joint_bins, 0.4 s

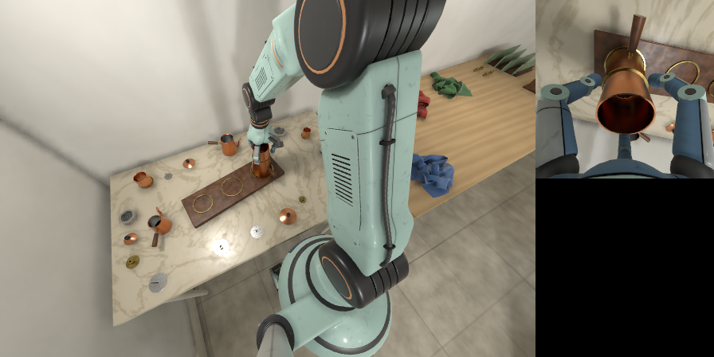R joints -1 23 111 0 42 -79, 452 13 144, -1 0 -100, 16 99 0, 74, tips 0 -45 146, 39 23 147, -40 23 147. Torso joints 315. Base. Camera 30 181 701, 47 -22 -86, -42 -91 0

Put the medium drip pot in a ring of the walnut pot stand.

128 120 125 128 139 128 137 128 128 128 128 128 128 128 128 128 128 128 128 128
